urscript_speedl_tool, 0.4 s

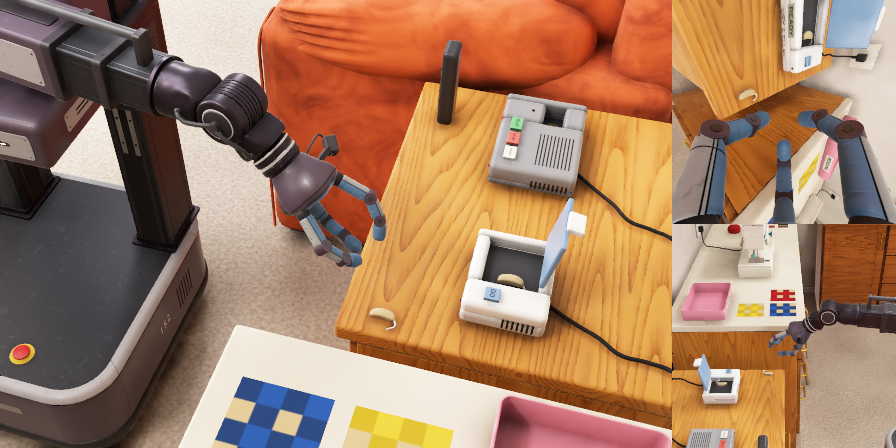R 23 849 760, 66 67 -35, 34 -68 -65, 38, tips 0 -27 147, 23 14 147, -23 13 147. Camera 989, -1 73 68, 100 1 0

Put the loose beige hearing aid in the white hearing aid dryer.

speedl(in_tool([-0.002, -0.004, 0.004, 0.00, 0.00, 0.00]), a=5)
rq_move(187)
set_thumb([0.000, 0.000, 0.000])
set_index([0.000, 0.000, 0.000])
set_middle([0.000, 0.000, 0.000])
